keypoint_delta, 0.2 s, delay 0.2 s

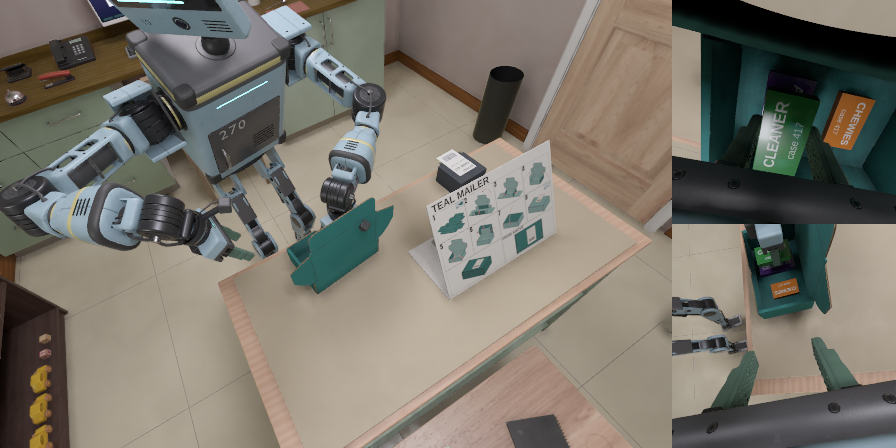R -284 625 427, 37 89 27, 59 0 -81, 61. L -59 843 583, 0 100 1, -80 1 -60, 49. Base. Camera 917, -8 79 60, 100 10 0

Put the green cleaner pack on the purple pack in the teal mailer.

R500500500 L499533501505500502498500497 B500500500
